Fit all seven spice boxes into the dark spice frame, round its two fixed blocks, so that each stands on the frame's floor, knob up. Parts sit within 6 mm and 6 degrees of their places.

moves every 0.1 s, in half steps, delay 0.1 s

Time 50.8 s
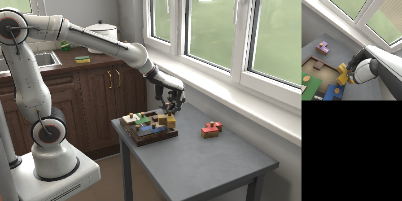C524 R514625508504600499591497542005t521551676i534576678m509580678r486561580l469559572e393528455

R485506523504466501500
R491504516504476501500
R495504509504488501500
hold
hold
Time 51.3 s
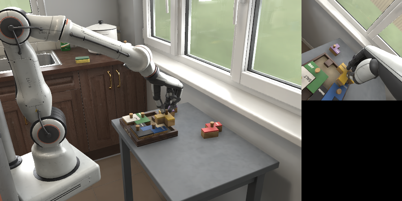C524 R511627513504600501579496562005t521551676i534576678m509580678r486561580l469559572e395528456

hold
hold
hold
R500500500500498500500
R500500500500494500500
R498502499500492500500
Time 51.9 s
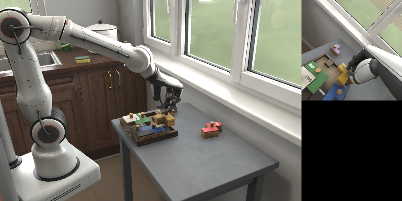C524 R511627513503600502578496563005t521551676i534576678m509580678r486561580l469559572e395528457

R498504499501494502500
R498506499501496502500
R500506500
R498510499
R498510499
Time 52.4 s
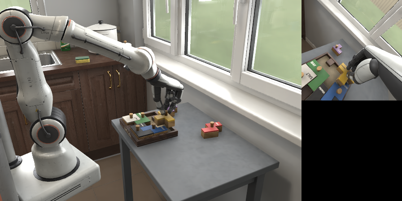C524 R511629513502600502575497566005t521551676i534576678m509580678r486561580l469559572e397528457

R498510499
R497508497
R497510497
R499508498
R498510499
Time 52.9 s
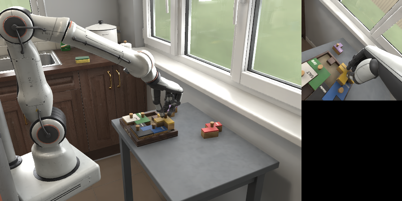C524 R511632513502600502575497566005t521551676i534576678m509580678r486561580l469559572e398528457

R498510499
R500510500
R501508498
R501508496
R501510496
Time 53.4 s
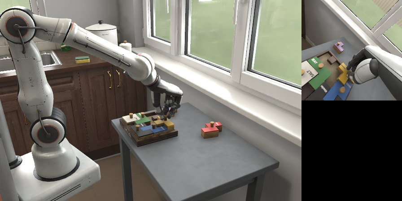C524 R511635512502600502575497566005t521551676i534576678m509580678r486561580l469559572e399528458

R502510499i498494498
R501508498
R501506498
hold
R498500499
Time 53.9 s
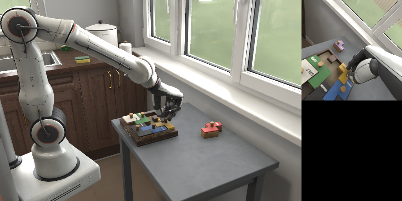C524 R511637512502600502575497566005t522551676i534576678m509580678r486561580l469559572e400528458

hold
hold
R500500500t500510497i499496498m499494497
Rt500503499i500499499m500498499
R500500500t500499500i500501500m500501500
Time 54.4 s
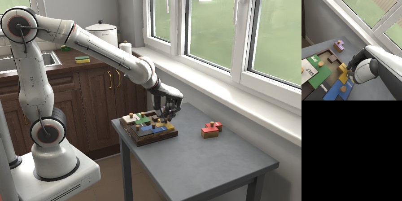C524 R511637512502600502575497566006t521551676i534577678m509580678r486561580l469559572e400528458

Rt500498500i500501500m500501500
Rt500498500i500502500m500502500
Rt500498500i500502500m500502500
Rt500495500i500508500m500506500r500499502l500499502
Rt500496500m500505500r500496505l500498505
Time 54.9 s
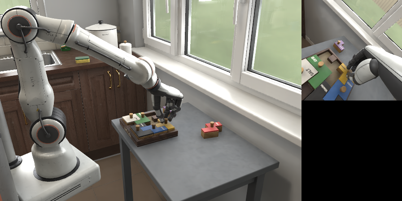C524 R511637512502600502575497566014t521547677i534581678m509584678r486561580l469559573e400528458

Rt500499500m500503500r500495506l500498504
R500498500t500499500i500504500m500502500r500498508l501498507
R501490498498500499500t500494500i500508500m500507500r500500506l501500505
R502478499498502499500t500493500i500509500m500508500r500500504l501500504
R511466499500504500500t500494500r500500503l501500502
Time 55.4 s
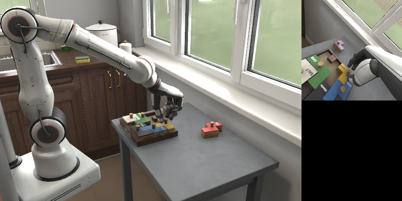C524 R511636512503600502575497566028t521542677i534591678m509591678r486557590l469557581e400528458

R526466497500506500500r500500503l500500502
R555478491499514502500r500500503l500500502
R581492488499522502500l500499502
R602498486499526502500
R610502486498528499500l501499501
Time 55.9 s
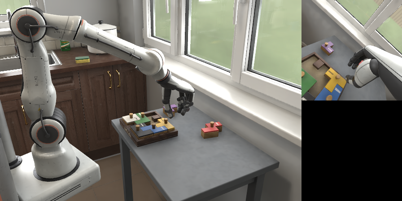C524 R528630510501600501585499553036t521538677i534595678m509595678r486557594l469556584e411528461

R615506485498530499500
R612508486499530498500
R602506486499526498500
R585504487499522498500
R559502490499516498500
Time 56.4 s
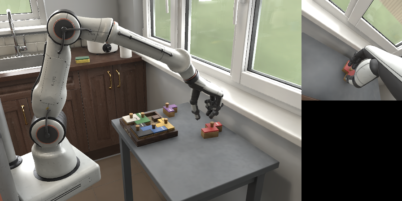C524 R557632506499600500595501530036t521538677i534595678m509595678r486557594l470555585e433533467

R533502495499510496500
R513500498
hold
R498498499
hold
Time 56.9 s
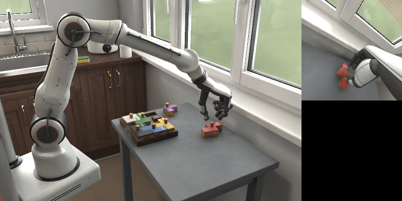C524 R561632505500600499597500526036t521538677i534595678m509595678r486557594l470555585e436534468

hold
R500508500498500499500t500503500i500497500m500496500
R500518500t500505500i500495500m500495500
R500526500m500495500
R499526498501500498500t500504500i500495500m500495500
R499520498t500504500i500495500m500495500
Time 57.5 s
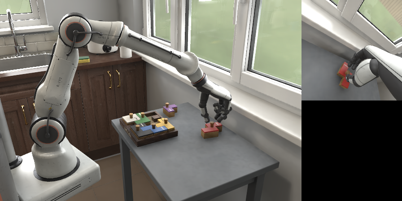C524 R562637505501600499597500526027t521542677i534591678m509590678r486557594l470555585e438535468

R498512499t500504500i500495500m500495500
R498504499t500504500i499495500m500495500
R498500499t500504500i500495500m500495500
Rt500504500i500495500m500494500
Rt500505500i500495500m500494500
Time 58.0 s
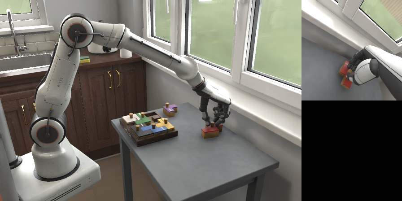C524 R562640505501600499597499526013t521548677i534583678m509582678r486557594l470555585e439535469

Rt500505500i500495500m500494500
Rt500502499i500499499m500499499
Rt501509497i499496498m500496497r500501498l500501498
Rt501517494i498493497m499493495r500500496l501500496
Rt502522493i497490497m499490495r500500496l501501496
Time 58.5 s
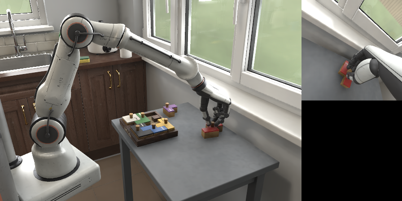C524 R562640505501600499597499526008t522550676i534580678m509578678r486557593l470556583e439535469

Rt502520493r500500496l501501496
R498496499r500500496l501501496
R498486499t501517494i498490496m500493497r500500496
R496472499t501516495m500494498r500501496l500501497
R487450502t501515495r500501496l500501497
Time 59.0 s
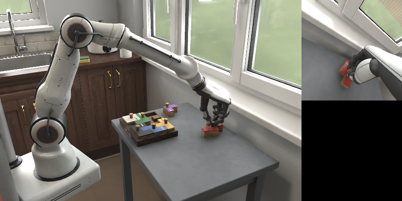C524 R562638505501600499597499526005t522552676i534580678m508577677r486557586l471557577e438534468

R471434506500498500500t501514496i498491497m500494498r499501496l500501497
R440428514501494498500r499501496l500501497
R408438522501490498500
R387458526500490500500m500495498r500502498l500501498
R375478529499488502500
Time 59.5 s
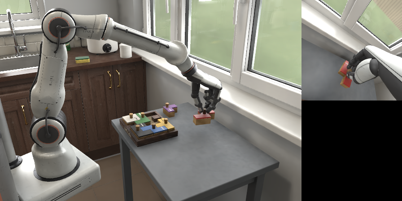C524 R546622509503600499595497530005t522552676i534580678m508577678r486558581l469559573e417528464

R370492531499488502500t500513496r500502499
R368498531502488501500
R375500529501488502500
R384500527501488502500
R402502524501490502500
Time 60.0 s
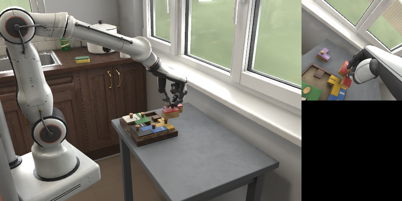C524 R513620516505600500591495540005t522552676i534580678m509577678r486560580l469559572e391529452

R426504518501494504500
R457514511501496504500
R480522505r499501499
R493524502
R498522501
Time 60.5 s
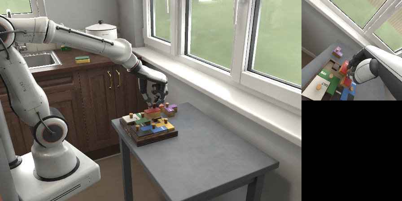C524 R498624520505600501590495544005t522552676i534580678m509577678r486561579l469559572e385530447

R500516500r500501500
R500508500
R500504500
hold
hold
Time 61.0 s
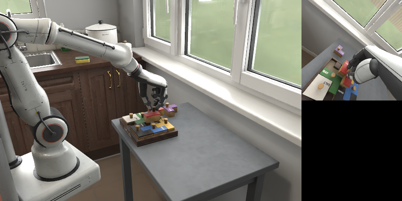C524 R498627520504600501590496544005t522552676i534580678m509577678r486561579l469559572e386530448

hold
R499500498
R499502498498498499500
R499504496
R501506498498498499500
R501508498
